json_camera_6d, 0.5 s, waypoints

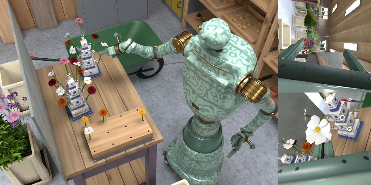R -234 -245 1801, -84 14 53, 48 -28 83, 5. L 553 346 1738, -68 44 -59, 1 -80 -60, 110. Base. Camera 2330, -3 -66 -75
{"right": {"position": [-0.234, -0.245, 1.801], "rotation": [-0.263, -0.949, -0.174, 0.475, -0.284, 0.833], "gripper": 0.005}, "left": {"position": [0.553, 0.346, 1.738], "rotation": [0.735, 0.418, -0.534, 0.014, -0.797, -0.604], "gripper": 0.110}, "base": [0.000, 0.000, 0.000]}

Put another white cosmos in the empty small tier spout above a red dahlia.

{"right": {"position": [-0.298, -0.399, 1.905], "rotation": [-0.302, -0.950, -0.080, 0.503, -0.230, 0.833], "gripper": 0.007}, "left": {"position": [0.553, 0.346, 1.738], "rotation": [0.735, 0.418, -0.534, 0.014, -0.797, -0.604], "gripper": 0.110}, "base": [0.000, 0.000, 0.000]}
